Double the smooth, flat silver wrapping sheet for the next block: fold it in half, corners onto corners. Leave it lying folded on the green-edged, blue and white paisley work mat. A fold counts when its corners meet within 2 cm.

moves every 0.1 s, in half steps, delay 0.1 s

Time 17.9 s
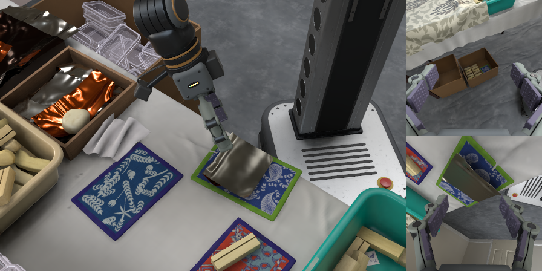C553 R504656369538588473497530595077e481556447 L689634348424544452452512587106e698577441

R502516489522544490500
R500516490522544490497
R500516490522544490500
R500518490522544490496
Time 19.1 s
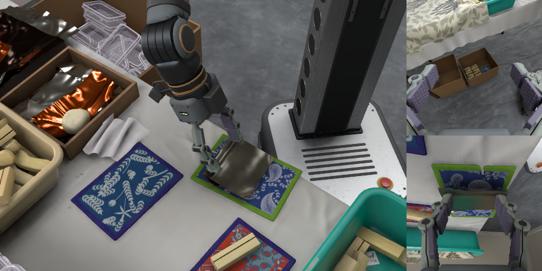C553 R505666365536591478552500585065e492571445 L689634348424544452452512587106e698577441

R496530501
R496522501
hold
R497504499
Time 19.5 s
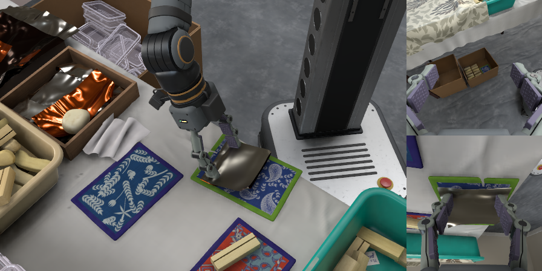C553 R504671366536591478553500585065e495574444 L689634348424544452452512587106e698577441

R499488498
R501468497
R504444495
R505434497
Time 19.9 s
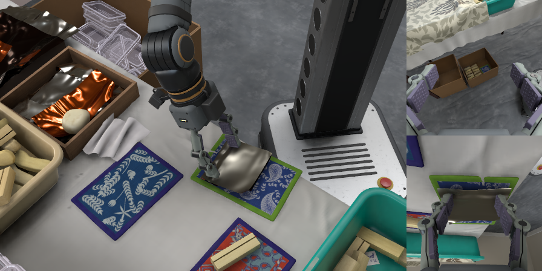C553 R504669365536591477553500585065e494572444 L689634348424544452452512587106e698577441

R506448498
hold
R502490499
hold
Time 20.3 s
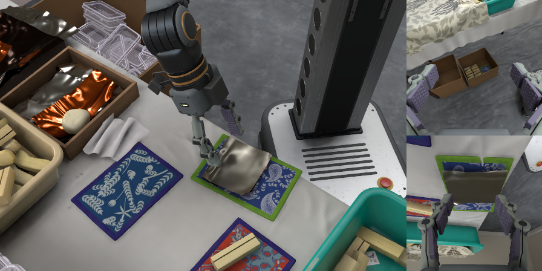C553 R505660365535591477553501585065e487565446 L689634348424544452452512587106e698577441

hold
hold
R504506485509510506500
R509510470518520512500
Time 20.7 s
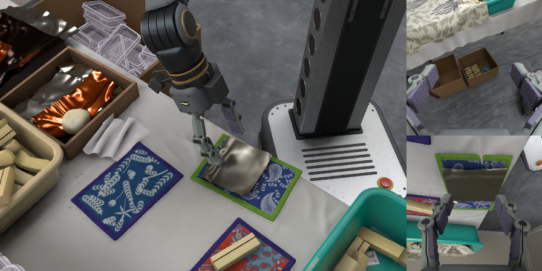C553 R505660365536591478553500585065e487565446 L689634348424544452452512587106e698577441

R514510457527528518500
R514510452529530521500
R512510451529530521500
R514510452527532523500
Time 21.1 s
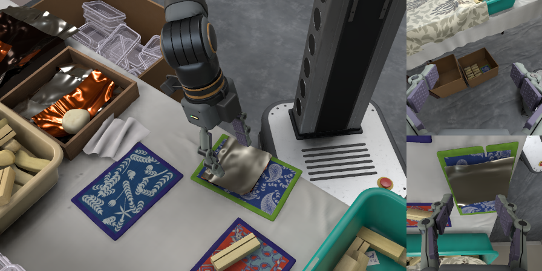C553 R508661359524596486565495576065e493572442 L689634348424544452452512587106e698577441

R514510452529532521500
R516510453530532523500
R516510453530532523500
R516508453530530523500
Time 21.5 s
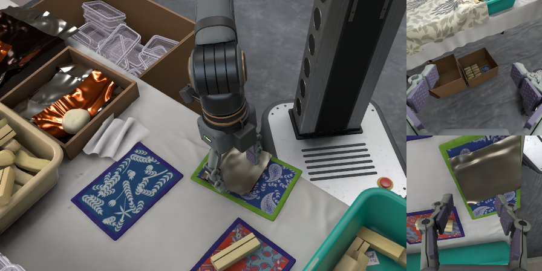C553 R510662351511599499578492562065e505581431 L689634348424544452452512587106e698577441

R516508453527530523500
R516508453529530521500
R517508454529530521500
R519508453529530521500
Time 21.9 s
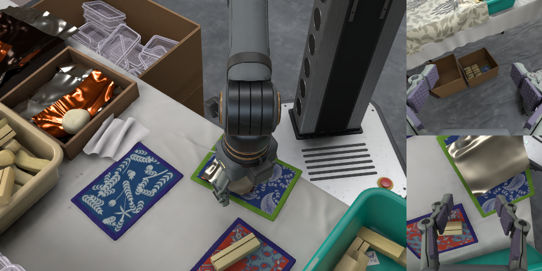C553 R513663344500599514588493547065e517585416 L689634348424544452452512587106e698577442

R519508453527530523500
R519506456526528521500
R513504469518520517500
R508502483511510509500
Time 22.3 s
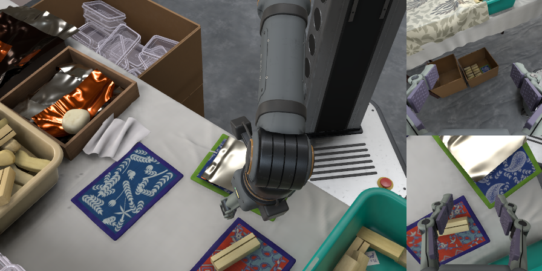C553 R516664337492595530595498530065e528579396 L689634348424544452452512587106e698577442

hold
hold
hold
hold
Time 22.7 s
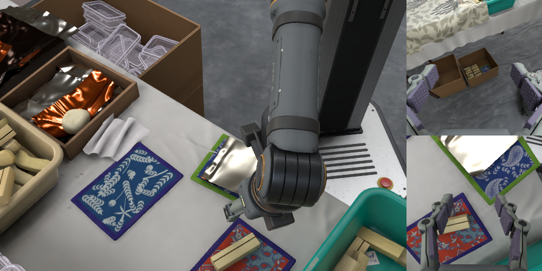C553 R517664335490594533596500528065e532574388 L689634348424544452452512587106e698577441

hold
R497502507496486498500
R496500512494470494500
R493500519492458491500
R493500522490452490500
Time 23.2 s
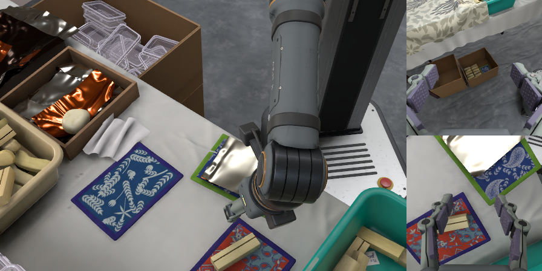C553 R517664336489594531594500534065e531577391 L689635348424544452452512587106e698577441

R493502522490450490500
R495502521490450490500
R495500521492452488500
R495500521492452488500
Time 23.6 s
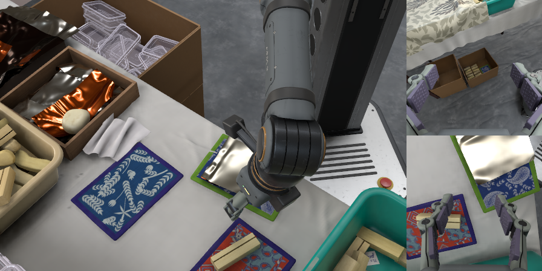C553 R516664339487597523582497558065e528583403 L689634348424544452452512587106e698577441

R495500521493452490500
R495500521492452491500
R493500519490452490500
R493500519490452490500
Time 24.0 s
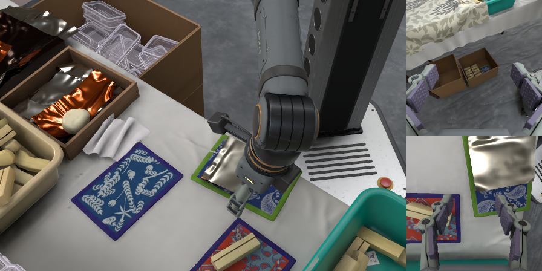C553 R515663342488598515563496578065e525586412 L689634348424544452452512587106e698577441

R495500521490450490500
R495500521490450490500
R495500521490452490500
R496500519490452490500
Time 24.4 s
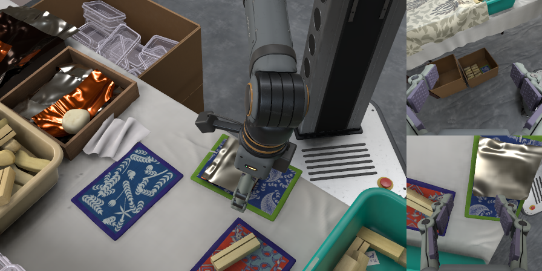C553 R514662345490599506539498592065e521588421 L689634348424544452452512587106e698577441

R495502518490452490500
R495502518490452490500
R495504518492452491500
R496508515493454490500
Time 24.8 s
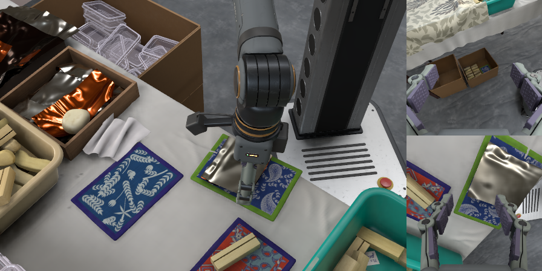C553 R514662348495600499512502599065e515587428 L689634348424544452452512587106e698577441

R496520512496468493500
R497534509497482495500
R497542507
R498544504
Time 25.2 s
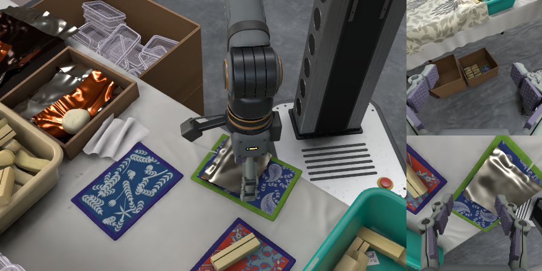C553 R513664351500600495492505600065e513586431 L689634348424544452452512587106e698577441

R498540501
R500532500
R499522498
hold
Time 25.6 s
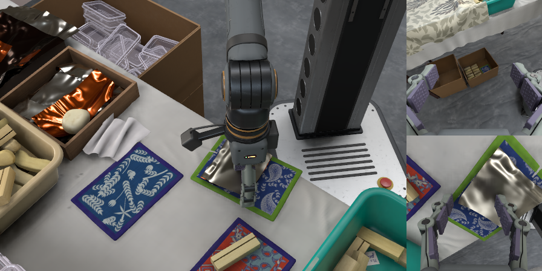C553 R513670351501600495491505599065e515587430 L689634348424544452452512587106e698577441

hold
R498506501500500500497
R498506501500500500497
hold
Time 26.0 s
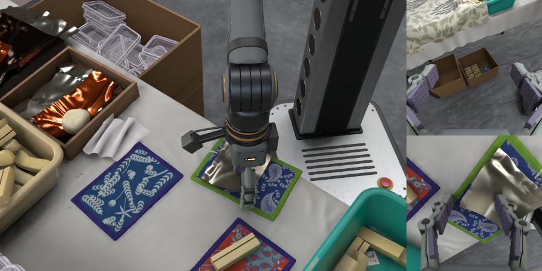C553 R513671351500600495491505599066e515587430 L689634348424544452452512587106e698577441

R499506498
hold
hold
R498504504500500500494
R497504507497500499489
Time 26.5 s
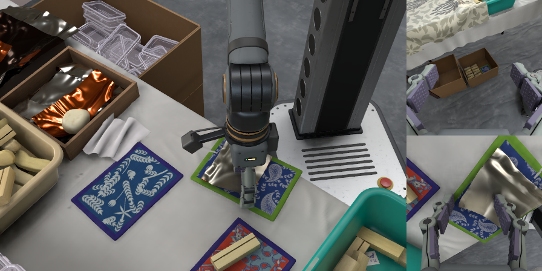C553 R513671351500600495491505599063e515587430 L689634348424544452452512587106e698577441

R497504509493500500500
R498502508486500497497
R498500511477500498500
R496498512469500497496
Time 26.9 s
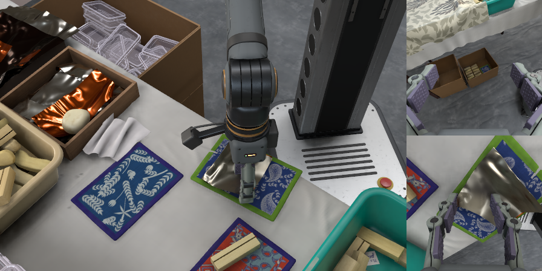C553 R513671352500600493491507599049e514587432 L689634348424544452452512587106e698577441

R497498514464500497500
R497498514463500496496
R497498514463500496500
R498498511466500496495
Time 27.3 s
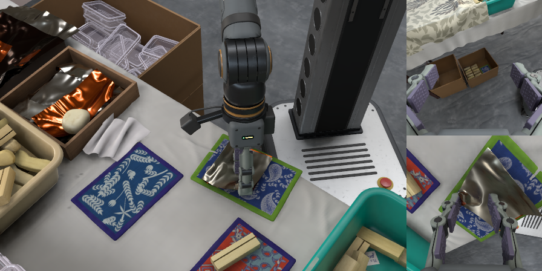C553 R513669354502597476491524597041e509584443 L689634348424544452452512587106e698577441

R498500511471500496500
R498500511476500497500
R498502508484500498500
hold
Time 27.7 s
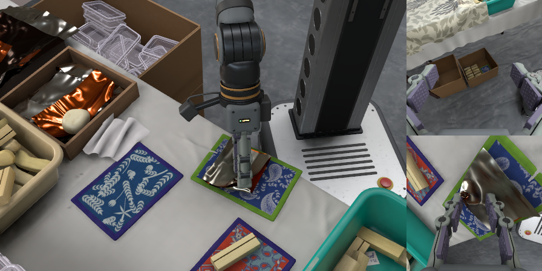C553 R513669356504591460492541591036e506581451 L689634348424544452452512587106e698577441

hold
hold
hold
R498506501506500501495
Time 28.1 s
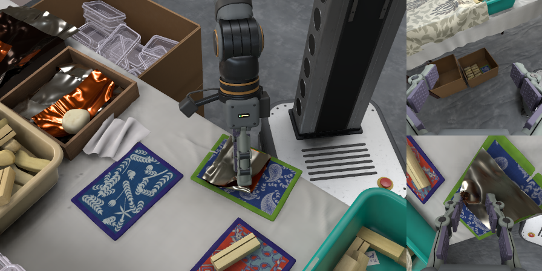C553 R513669357504590456492544590036e505580453 L689634348424544452452512587106e698577441

R498510501512500499490
R498510504514500500500
R498510504514500500490
R498508504510500500490
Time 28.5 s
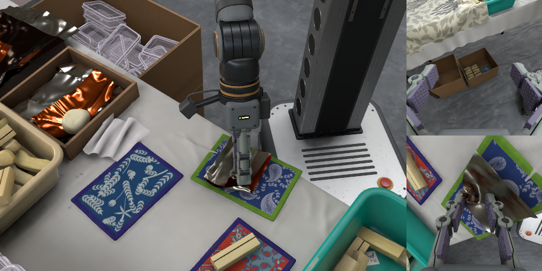C553 R513669357504592461492540591030e506580451 L689634348424544452452512587106e698577441

R498508504
R498508504503500501497
R498508504504500499493
R498508504507500500500
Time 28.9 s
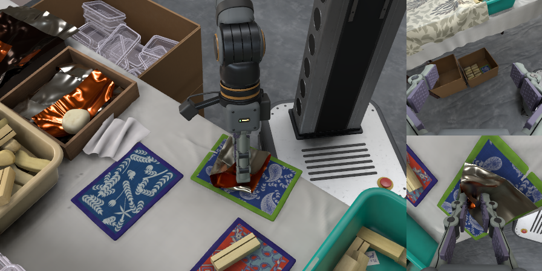C553 R513670358503593465491536593018e506581450 L689634348424544452452512587106e698577441

R498508501510500500500
R497508499520500501500
R498508497528500503500
R498510494534500504500
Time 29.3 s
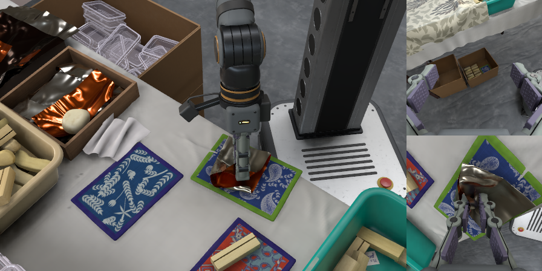C553 R513670359503595470491531595013e507582449 L689634348424544452452512587106e698577441

R500510493537500504500
R500510493534500504500
R498508494530500501500
hold
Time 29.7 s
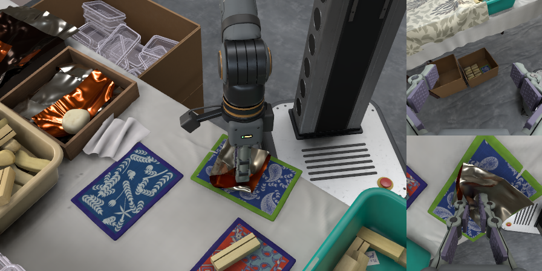C553 R513671358501599488491512599013e511585440 L689634348424544452452512587106e698577441

hold
hold
hold
hold
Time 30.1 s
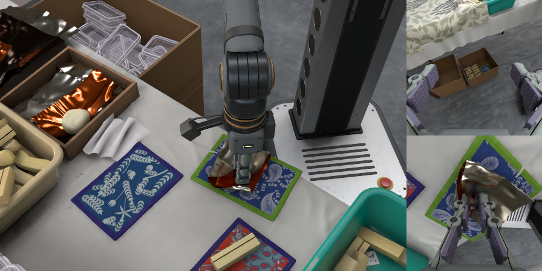C553 R513671357501600496491504600013e513586435 L689634348424544452452512587106e698577441

R501506497503500501505
R501506494503500501510
R500506493
R499506491502500499514
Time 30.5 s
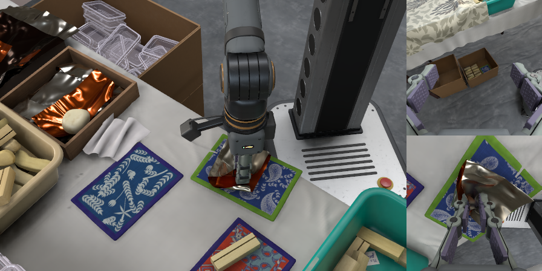C553 R513671357500600497491503600014e513586434 L689634348424544452452512587106e698577441

R499506491
R499506491502500499504
R499506491
R499506491501500502505
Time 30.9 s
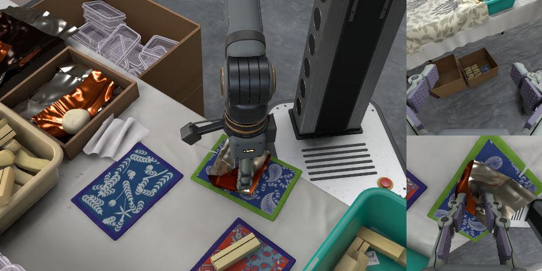C553 R513671356501600498491502600033e514586432 L689634348424544452452512587106e698577441

R499506491
R498506494498500501505
R497506492
R499506491499500498505
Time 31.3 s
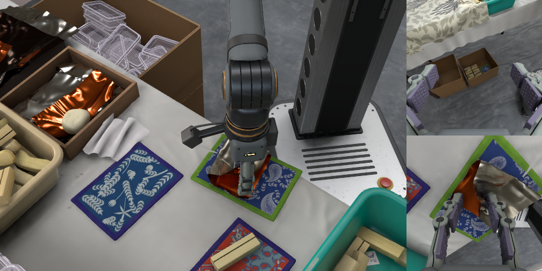C553 R513671354500600499491501600043e515587431 L689634348424544452452512587106e698577441

R499506491
R499506491500500500505
R499506491
R499506491500500500506
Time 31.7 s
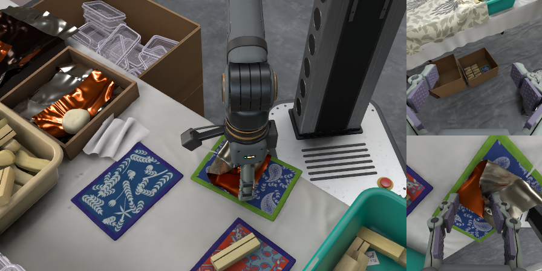C553 R513671353500600499491501600053e515587430 L689634348424544452452512587106e698577441

R500508493
R499508491
hold
hold
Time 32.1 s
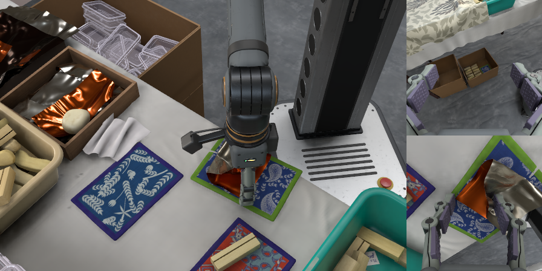C553 R513671352500600499491501600059e516587428 L689634348424544452452512587106e698577441

hold
hold
hold
R498496501
R498484504
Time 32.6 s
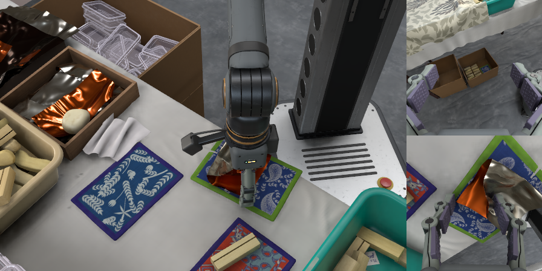C553 R513672352500600500491501600059e516587428 L689634348424544452452512587106e698577441

R498470511
R497456517
R497450524
R496448522
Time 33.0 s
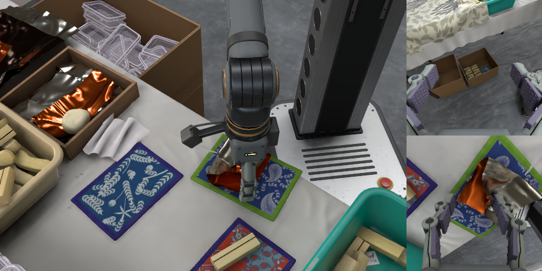C553 R513667353500600499491501600059e513586431 L689634348424544452452512587106e698577441

R497462517
hold
hold
hold
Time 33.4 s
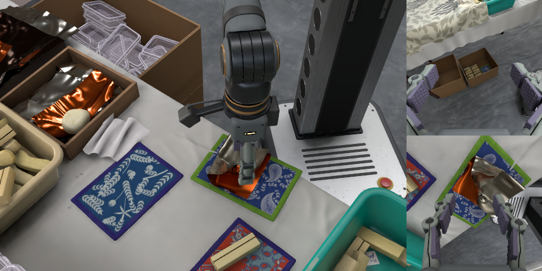C553 R513660356500600498491502600059e508584435 L689634348424544452452512587106e698577441

hold
R497508509490500500491
R495514521480500499482
R494518531472500497500
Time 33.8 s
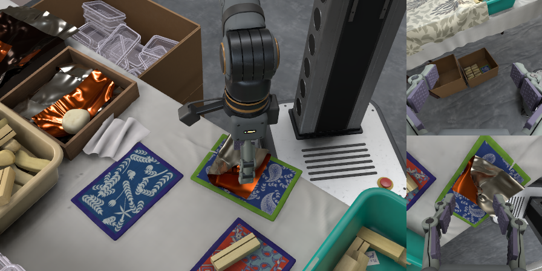C553 R513660357500600496491504600058e508584436 L689634348424544452452512587106e698577441

R494518533469500497477
R495518535466500496500
R494518533466500496492
R494520533466500496500
